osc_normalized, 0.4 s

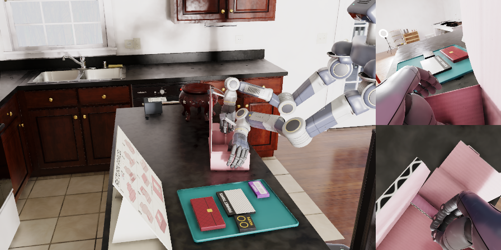R 610 -125 78, 2 77 -63, 13 -63 -77, 0, tips 12 38 123, 21 45 120, 4 47 124, -11 44 118, -25 48 107. L 589 142 50, 40 36 -84, 21 -93 -30, 65, tips 15 -2 124, 21 -82 125, 4 -82 126, -13 -83 121, -28 -85 109. Base. Camera 615 1472 750, 10 -92 -37, -99 -10 -2

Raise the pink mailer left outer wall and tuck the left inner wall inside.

[0.003, 0.001, 0.020, 0.000, 0.000, 0.000, 1.00, 0.000, 0.000, 0.000, -0.006, -0.002, 0.005, 0.000, 0.000, 0.000, 0.000, 0.000, 0.000, 0.000, 0.000, 0.000, -0.010, 0.032, -0.017, 0.053, 0.000, 0.031, -0.41, -0.002, 0.017, 0.001, 0.000, -0.011, 0.000, 0.000, -0.018, 0.000, 0.000, -0.011, 0.001, -0.001, -0.008, -0.001, 0.000, 0.000, 0.000]
